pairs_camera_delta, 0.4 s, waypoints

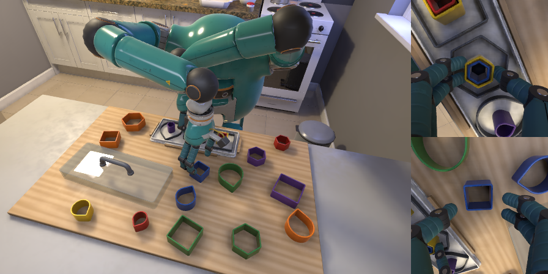R -17 63 637, -3 73 68, -61 53 -59, 58, tips 0 -38 145, 12 37 146, -12 37 147. L -34 -22 780, 16 83 54, -68 49 -54, 31, tips 0 24 145, 12 -24 146, -12 -24 146. Base. Camera 1424, 4 -73 -68

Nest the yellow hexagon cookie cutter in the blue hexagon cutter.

R: position x=-1 y=+23 z=+20 grip=-8 thumb thumb_x=+0 thumb_y=+4 thumb_z=+0 index index_x=+0 index_y=-4 index_z=+0 middle middle_x=+0 middle_y=-4 middle_z=+0 | L: position x=+0 y=-3 z=-2 rotation rx=+0.0 ry=+0.0 rz=+0.1 grip=+9 thumb thumb_x=+0 thumb_y=+5 thumb_z=+0 index index_x=+0 index_y=-4 index_z=+0 middle middle_x=+0 middle_y=-5 middle_z=+0 | base forward=+0 left=+0 turn_left=+0.0
